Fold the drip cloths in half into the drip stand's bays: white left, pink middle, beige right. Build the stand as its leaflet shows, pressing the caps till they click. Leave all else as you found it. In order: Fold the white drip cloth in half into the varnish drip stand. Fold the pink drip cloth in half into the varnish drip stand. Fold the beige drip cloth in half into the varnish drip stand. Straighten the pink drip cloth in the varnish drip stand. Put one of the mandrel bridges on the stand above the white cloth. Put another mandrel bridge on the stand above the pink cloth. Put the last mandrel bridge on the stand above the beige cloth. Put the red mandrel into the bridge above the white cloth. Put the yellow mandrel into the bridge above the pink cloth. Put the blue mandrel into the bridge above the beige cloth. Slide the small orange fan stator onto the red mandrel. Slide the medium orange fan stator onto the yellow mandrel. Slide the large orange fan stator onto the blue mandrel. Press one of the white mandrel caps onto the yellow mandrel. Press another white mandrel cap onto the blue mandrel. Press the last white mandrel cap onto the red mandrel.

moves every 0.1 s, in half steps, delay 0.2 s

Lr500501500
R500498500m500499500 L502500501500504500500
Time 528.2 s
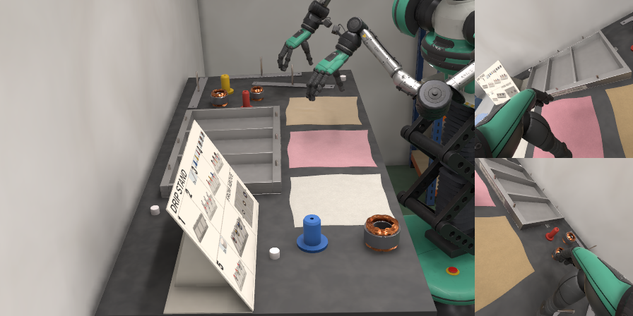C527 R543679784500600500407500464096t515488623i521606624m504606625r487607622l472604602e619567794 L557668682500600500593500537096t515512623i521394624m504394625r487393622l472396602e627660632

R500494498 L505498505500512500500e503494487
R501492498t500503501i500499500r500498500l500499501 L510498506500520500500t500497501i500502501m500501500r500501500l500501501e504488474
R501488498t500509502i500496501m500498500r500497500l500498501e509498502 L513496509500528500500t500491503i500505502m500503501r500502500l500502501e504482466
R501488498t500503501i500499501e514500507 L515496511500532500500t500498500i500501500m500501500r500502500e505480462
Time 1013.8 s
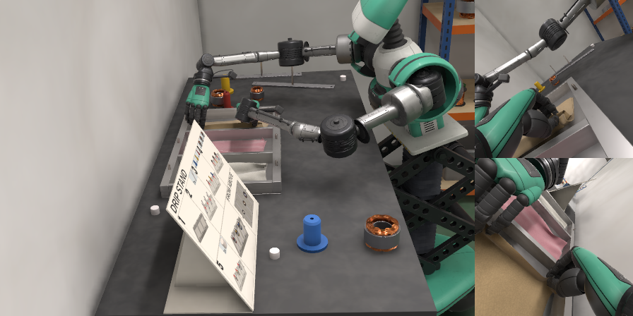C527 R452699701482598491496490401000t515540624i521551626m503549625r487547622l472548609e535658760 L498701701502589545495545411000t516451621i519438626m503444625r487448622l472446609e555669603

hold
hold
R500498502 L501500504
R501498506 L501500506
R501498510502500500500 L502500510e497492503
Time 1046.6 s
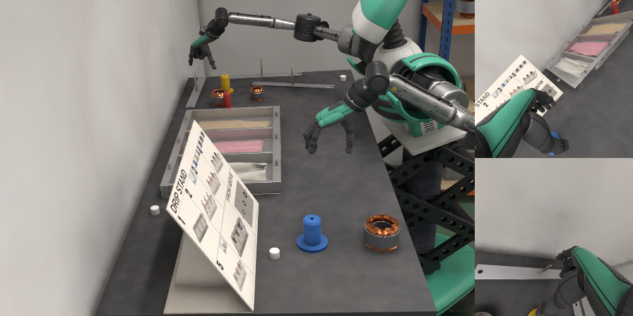C527 R448677801500600500416500554071t515488623i515605624m506543577r490539569l479539564e553644792 L545660568500600500595500469071t515496625i522411626m504410626r487410622l473408608e638654560

Rr500501499l500500498
Rr500501499l500500498
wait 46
R499498502t500502501i500498501
R497498505i500493502
R493496506t500505501
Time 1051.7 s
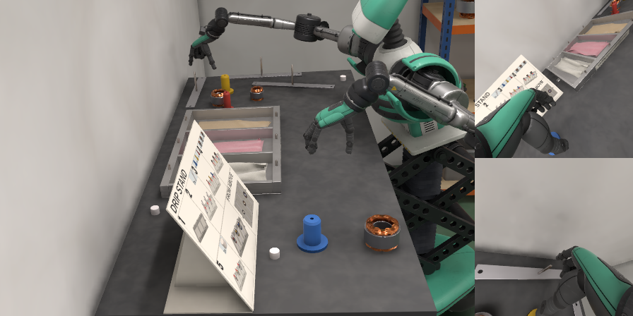C527 R448677801500600500416500554071t515488623i515606624m506544575r490540566l479539560e553644792 L545660568500600500595500469071t515496625i522411626m504410626r487410622l473408608e638654560

R492496508t500508501i500495501
R492496510t500511501i500495500
R492498510t500510501i500493500
R490498509t500506499i500489500
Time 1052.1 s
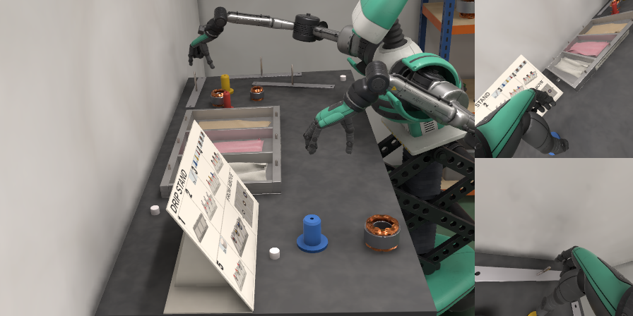C527 R447677802501600500416500554061t515495624i515598626m506544575r490540566l479539560e552644790 L545660568500600500595500469071t515496625i522411626m504410626r487410622l473408608e638654560

R490498509t500505499i500489500
R490498509t500507499i500490500
R490500509500500502500t500509500i500490500
R490500509t500510500i500496500
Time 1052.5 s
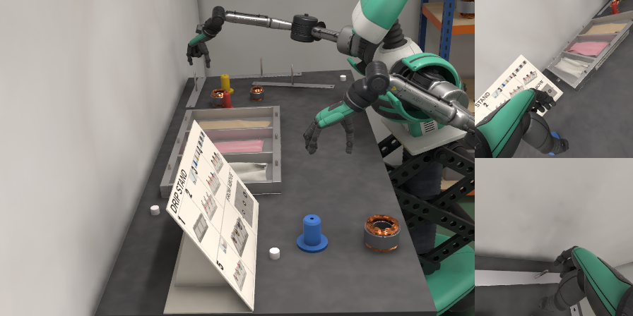C527 R445677804501600500416500554044t515505625i515585626m506544575r490540566l479539560e549643787 L545660568500600500595500469071t515496625i522411626m504410626r487410622l473408608e638654560

R490502509t500510500i500495500
R489504507t500499500i500498500
R491506506t501505499i501488498m500500498r500500498l500501499
R491506506t500501500i500497500m500500499r500500499
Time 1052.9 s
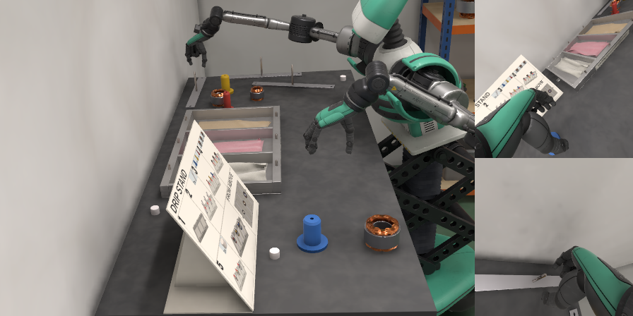C527 R443677806500600500416500554030t515516625i515578626m506543575r490540566l479539560e547643785 L545660568500600500595500469071t515496625i522411626m504410626r487410622l473408608e638654560

R491508506t500507500i500495500m500500501
R493510504i499497500m500500501r500500501
R495510503t500505500l501500501
R497510503t500505500
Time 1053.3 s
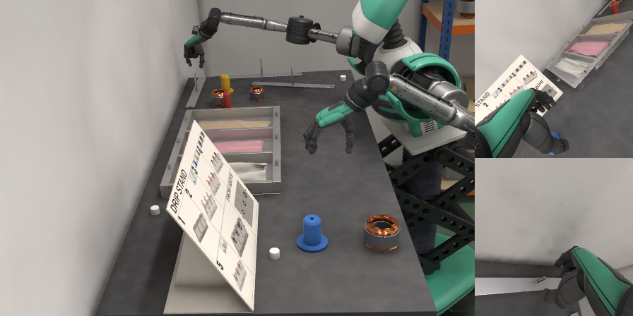C527 R440679807500600500416500554022t515520625i515571625m506543574r490540565l478539559e544644781 L545660568500600500595500469071t515496625i522411626m504410626r487410622l473408608e638654560

R499512502t500509498i501492498m500500499r500500499l500500499
R500512500t501517495i502483495m500500497r500500497l500500497
R500512500t500502499i500499500m500500501r500499500l500499500
R500512500t500506499i500497500m500500499r500500499l500500499
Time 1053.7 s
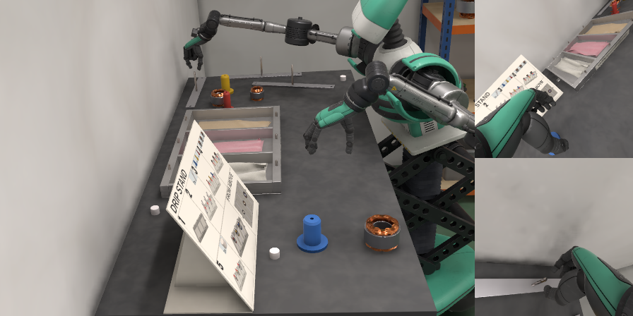C527 R440681808500600500416500554010t515529624i516564624m506543573r490540565l479539559e544645780 L545660568500600500595500469071t515496625i522411626m504410626r487410622l473408608e638654560

R500512500t499491503i499510503m500500502r500500502l500500502
R500512500
R502514500
R502514500
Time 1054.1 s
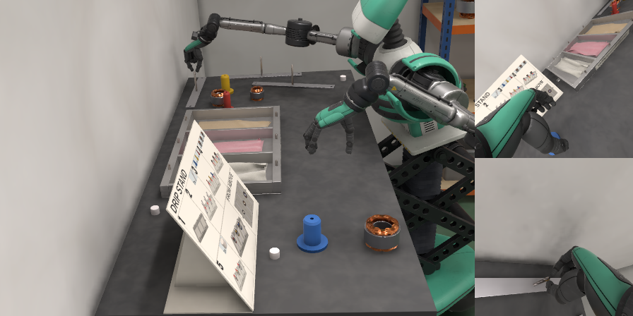C527 R440684808500600500416500554007t515531624i516563625m506543573r490540565l478539559e544646781 L545660568500600500595500469071t515496625i522411626m504410626r487410622l473408608e638654560

R500512502
R500508502
R500506500
hold
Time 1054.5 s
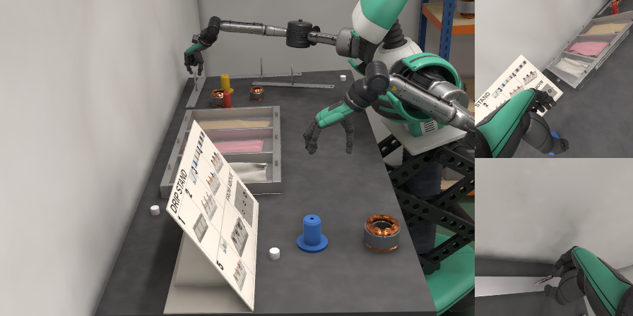C527 R440687808500600500416500554014t515526625i515567625m506543574r490540566l478539560e545647782 L545660568500600500595500469071t515496625i522411626m504410626r487410622l473408608e638654560

hold
hold
R500502498t500501500i499499500
R500504498t500503500i499498500
R500506498t500505499i500497499r500500499l501500499
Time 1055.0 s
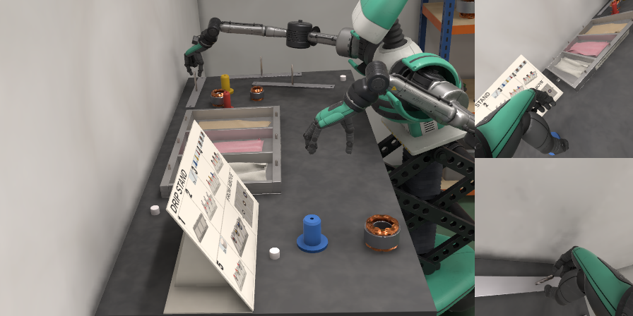C527 R440688808500600500416500554014t515526625i515567625m506543574r490540566l478539560e545648782 L545660568500600500595500469071t515496625i522411626m504410626r487410622l473408608e638654560

R500504498t501511498i502491498m500500498r500501498l501500498
Rt500503500i500498500m500501500r500501500l501500500
R500500500t501505499i501495499m500500499r500500499l500500499
Rt500497501i499504501m500500501r500500501l500500501
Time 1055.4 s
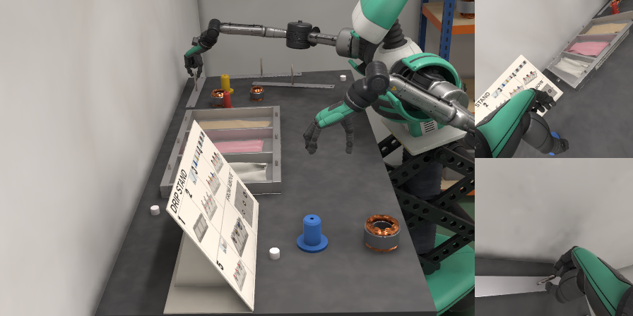C527 R439689807500600500416500554003t515534623i516561624m506543573r490541565l479539559e545648782 L545660568500600500595500469071t515496625i522411626m504410626r487410622l473408608e638654560

Rt500497501i500502501
Rt499498501i499501501
Rt500503500
Rt501509498i501492498m500500498r500500498l500500498
Rt500501500i500499500m500500501r500499500l500499500
Rt500504499i501496499m500500499r500500499l500500499
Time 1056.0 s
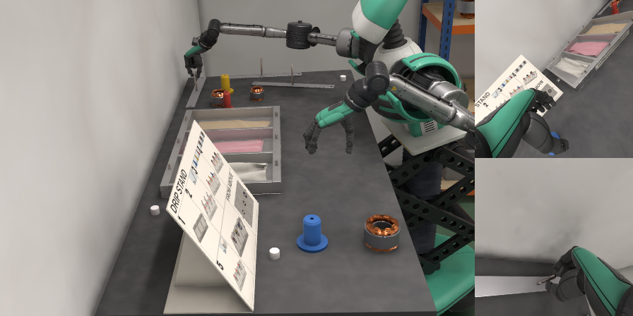C527 R439689807500600500416500554001t515536624i516560625m506543574r490540566l479539559e545648782 L545660568500600500595500469071t515496625i522411626m504410626r487410622l473408608e638654560

Rt500510497i501491497m500500497r500501498l500501498
Rt502518493i503483493r500500497l501500497
Rm500500497r500500497l501501497
Rm500500497r500500497
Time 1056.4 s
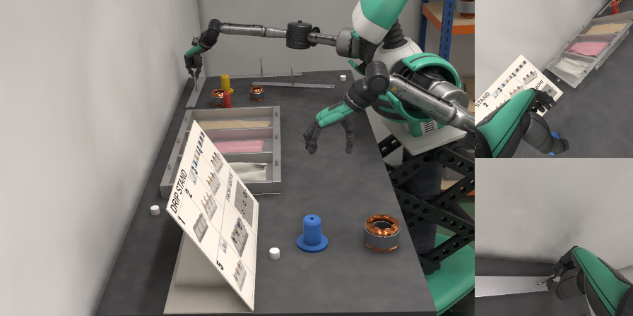C527 R439689807500600500416500554000t515539623i516556624m507543571r490540563l479539556e545648782 L545660568500600500595500469071t515496625i522411626m504410626r487410622l473408608e638654560

Rm500500497r500500497l500500498
Rm500500497r500500497l500500498
Rm500500497l500500498
Rm500500497r500501497l500501498
hold
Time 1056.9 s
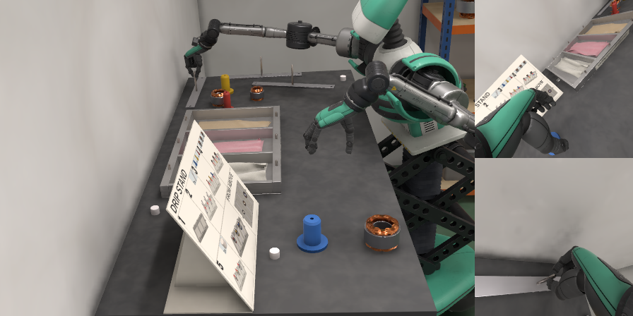C527 R439689807500600500416500554000t515539623i517556624m507544567r491540559l479540554e545648782 L545660568500600500595500469071t515496625i522411626m504410626r487410622l473408608e638654560

Rm500501498l500501499
Rm500501498r499501499l500501499
hold
hold
Rr500502499
